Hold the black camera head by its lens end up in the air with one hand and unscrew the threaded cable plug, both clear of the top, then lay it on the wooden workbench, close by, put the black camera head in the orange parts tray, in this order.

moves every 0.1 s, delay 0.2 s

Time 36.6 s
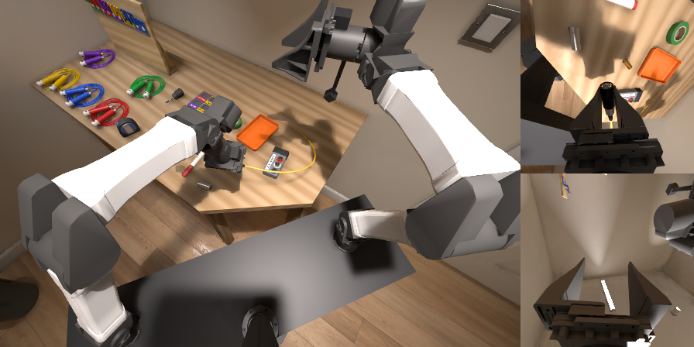C561 R507569364406500534466499406075 L469635334518595527506472596022

L492468457491467493500
L492473464491466492500
L493477470492465492500
L495479476493465490500
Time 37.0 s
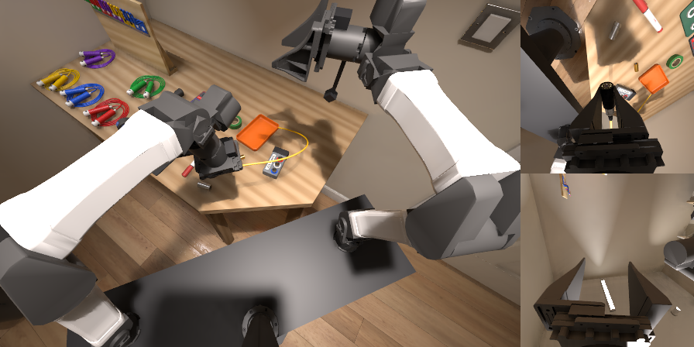C561 R507569364406500534466499406075 L467622317515596523465484592022

L497480480493466489500
L500479485493467487500
L502478489494467486500
L504476493494467485500
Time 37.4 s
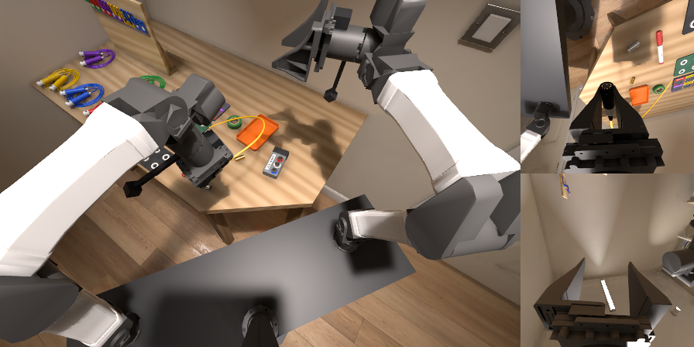C561 R507569364406500534466499406075 L465614307518596519427500569022

L505474496494468484500
L507472499494469482500
L507470501494470481500
L507467503494470480500
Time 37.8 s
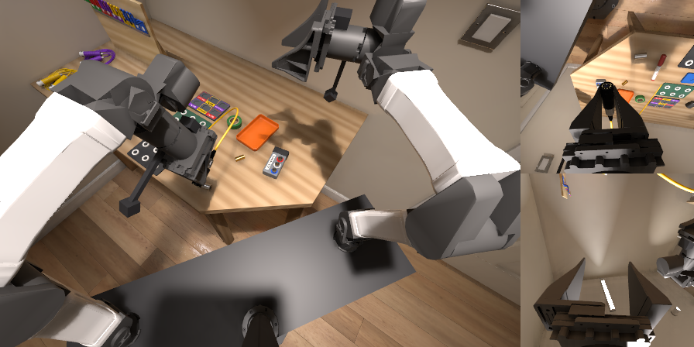C561 R507569364406500534466499406075 L467606305528594521407521531022

L507464505494471478500
L507461506494472477500
L506458507493474476500
L504456508493475475500
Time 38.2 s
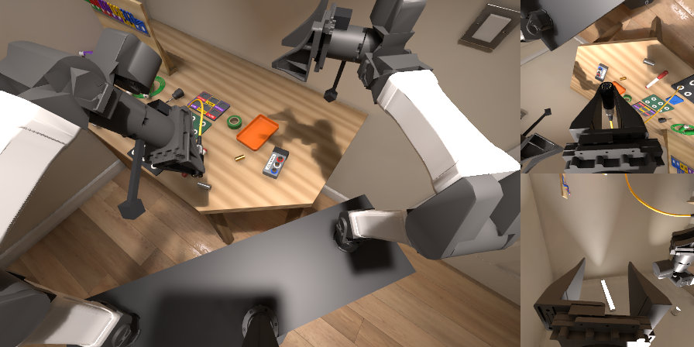C561 R507569364406500534466499406075 L469593305543586526412546492022

R498499500501499500491 L502454509492476474500
R490497499501495501500 L500453509491477473500
R480494497502491502500 L497453508489479472500
R467491494503485503500 L494454508488482472500
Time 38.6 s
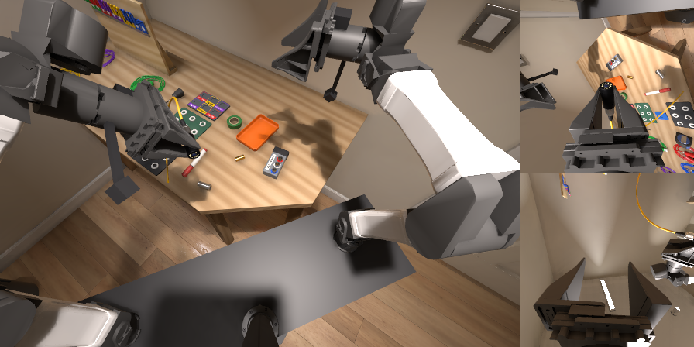C561 R506569364406500533467500406066 L470578308558574534438567459022

R456489490504480504500 L491456508486484471500
R447491485504476505500 L488461509484486472500
R441493479504473505500 L485465511482487472500
R440497472504471504500 L481472513480489473500
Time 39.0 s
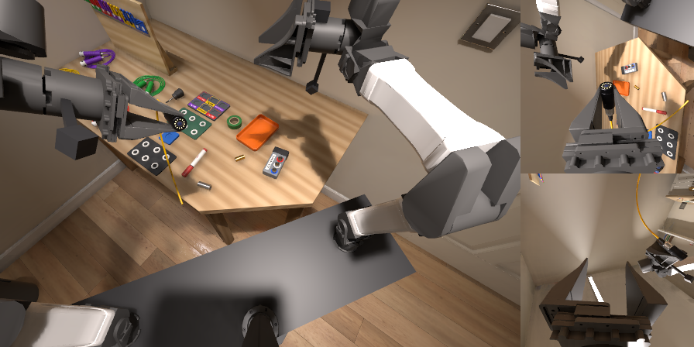C561 R493565361401495513487502401066 L467562311573557538477572435022

R443501467504471503500 L478480515478491473500
R445506463504472502500 L475488518477493473500
R449511461505473502500 L473494519476494475500
R457514461505476501500 L473499519478495478500
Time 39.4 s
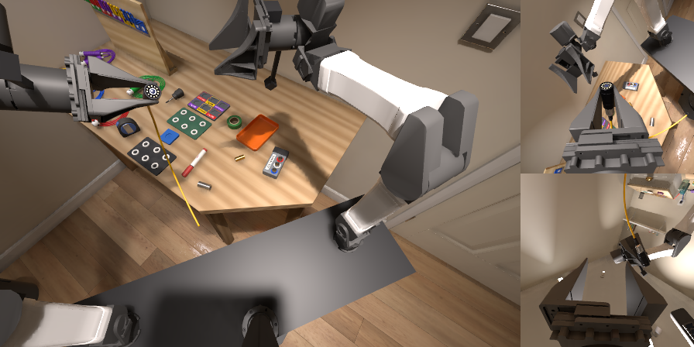C561 R471564351404490475524508403066 L459554316584541536511552415022

R465515465504479500500 L475503518481496480500
R474512472503484500500 L479505514485497484500
R482510479502489500500 L484504510489498488500
R490507488502494500500 L491501505
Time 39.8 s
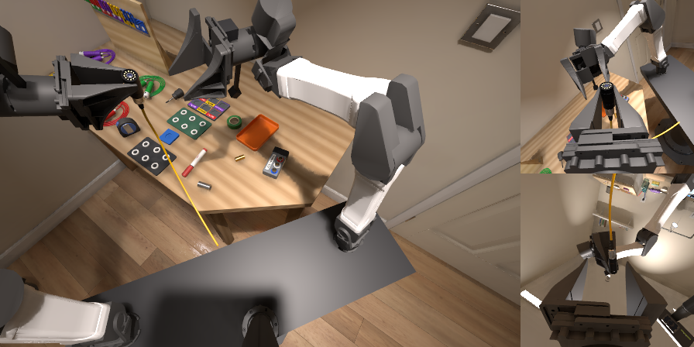C561 R455569337415490447551514415066 L450555324591527532527521406022

R496504495501497499500
L499497500500501497500
L500497500
R500501500500500500500
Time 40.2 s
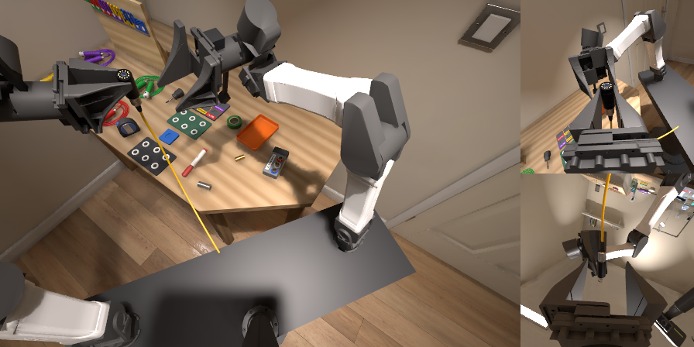C561 R452571333420492441557515420066 L446556326592523532530512405022

hold
hold
hold
hold
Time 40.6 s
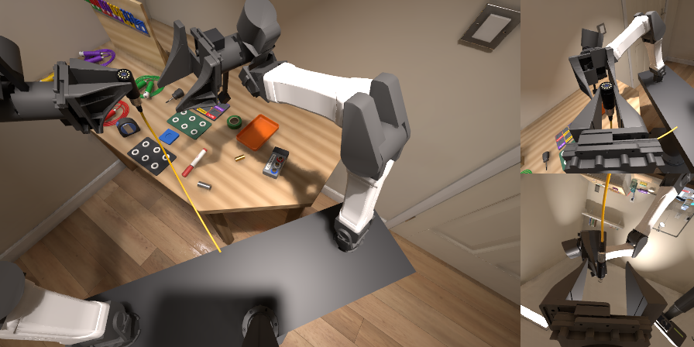C561 R452571333420492441558515420066 L446557326592523532530512405022

R492497498500498501474
R484494496500497502500
R477492493501496502500
R474492490501496502500
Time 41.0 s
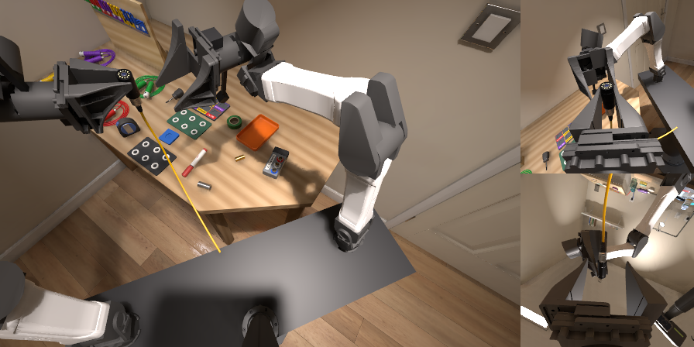C561 R450570332421491440559516420066 L446557326592523532530512405022

R477494489500497501500
R481497489500498501500
R486498490
R491499493
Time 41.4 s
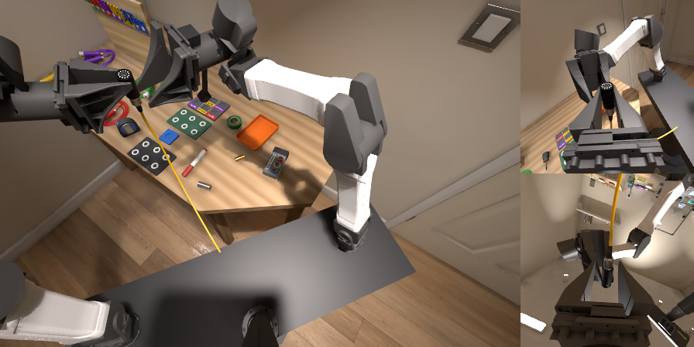C561 R441568329424490436562517423040 L446557326592523532530512405022

R495500497
hold
R499500500
R499500500500500500460
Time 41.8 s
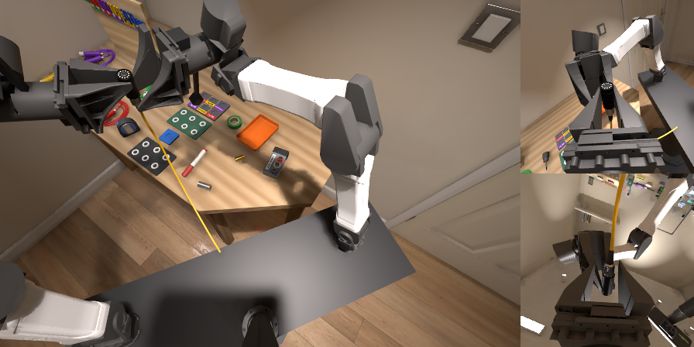C561 R438567326424490436562518424040 L446557326592523532530512405022

hold
hold
hold
hold
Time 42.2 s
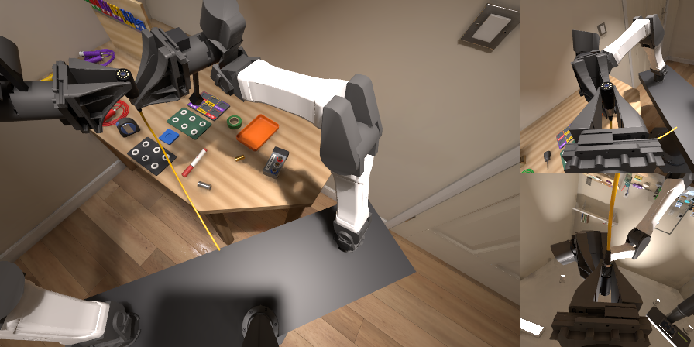C561 R439568326425491434564517425017 L446556326592523532530512405022

hold
hold
hold
R498498503498507501500
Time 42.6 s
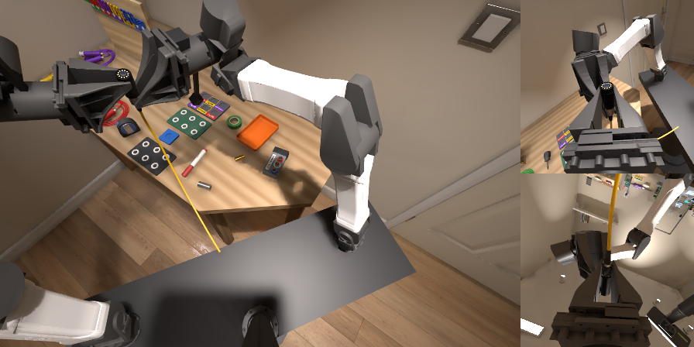C561 R439568326425491434564518425017 L446556326592523532530512405022

R497498503497514502500
R496498505495524502500
R496497505493532503500
R496497506492541504500
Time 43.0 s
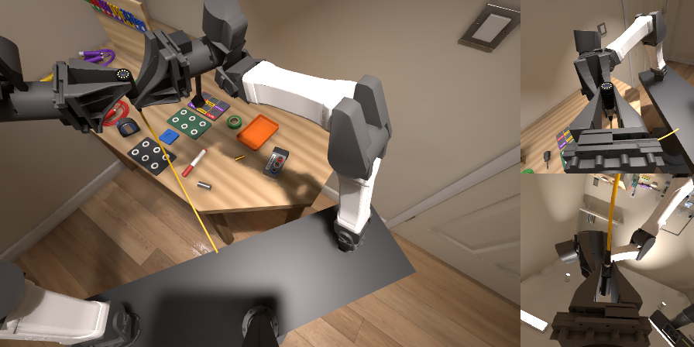C561 R439568326419489442556517419017 L446557326592523532530512405022

R496497507491548504500
R497497507490553505500 L503498498500501499500
R499496507490556506500 L504498498
R501496506490558506500
